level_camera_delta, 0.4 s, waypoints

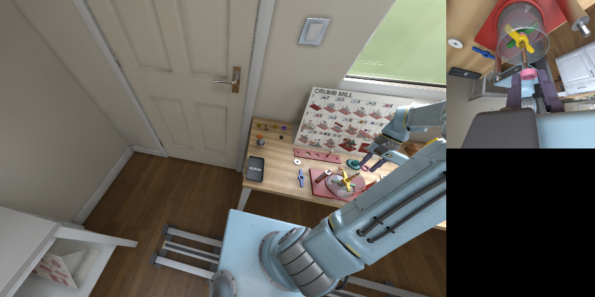R 539 494 292, -30 89 -33, 74 0 -67, 26. Base. Camera 660, 0 80 60, 100 0 0

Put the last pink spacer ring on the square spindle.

R485510488500500500474
